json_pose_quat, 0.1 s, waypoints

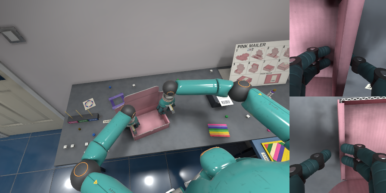R 501 23 83, 4 2 -100, 0 100 2, 16, tips 0 -20 145, 12 13 143, -12 13 143. L 505 252 22, 10 5 -99, -5 100 5, 24, tips 0 21 145, 12 -20 146, -12 -20 146. Base. Camera 146 251 848, 54 -16 -83, -36 -93 -5
{"right": {"position": [0.501, 0.023, 0.083], "rotation": [0.019, 0.000, 1.000, 0.008], "gripper": 0.016, "thumb": [0.000, -0.020, 0.145], "index": [0.012, 0.013, 0.143], "middle": [-0.012, 0.013, 0.143]}, "left": {"position": [0.505, 0.252, 0.022], "rotation": [0.052, -0.023, 0.998, 0.025], "gripper": 0.024, "thumb": [0.000, 0.021, 0.145], "index": [0.012, -0.020, 0.146], "middle": [-0.012, -0.020, 0.146]}, "base": [0.000, 0.000, 0.000]}

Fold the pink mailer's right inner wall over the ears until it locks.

{"right": {"position": [0.502, 0.019, 0.072], "rotation": [0.017, 0.000, 1.000, -0.002], "gripper": 0.034, "thumb": [0.000, -0.023, 0.145], "index": [0.012, 0.032, 0.150], "middle": [-0.012, 0.031, 0.149]}, "left": {"position": [0.503, 0.252, 0.013], "rotation": [0.047, -0.019, 0.998, 0.025], "gripper": 0.040, "thumb": [0.000, 0.023, 0.145], "index": [0.012, -0.047, 0.151], "middle": [-0.012, -0.022, 0.146]}}
